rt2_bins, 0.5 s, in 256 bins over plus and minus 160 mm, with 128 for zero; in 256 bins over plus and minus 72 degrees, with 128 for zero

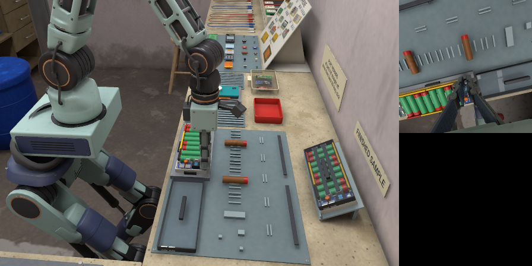R 394 -113 852, 1 0 -100, 0 -100 0, 7. Camera 439 -811 1421, -7 82 -57, 100 8 -1

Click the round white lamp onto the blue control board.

0 128 128 121 128 128 128 255
